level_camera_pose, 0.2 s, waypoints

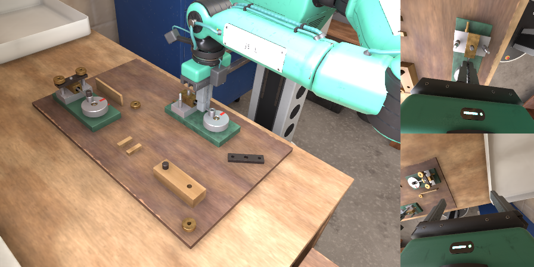R -411 234 842, 0 100 0, -68 0 73, 110. L 31 452 603, -1 100 0, 68 0 73, 4. Camera 518, 3 67 74, 100 -5 0
R397558461500600500432500573110 L508613401499600500568500573004

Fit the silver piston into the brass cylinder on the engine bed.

L507613401499600500568500574000
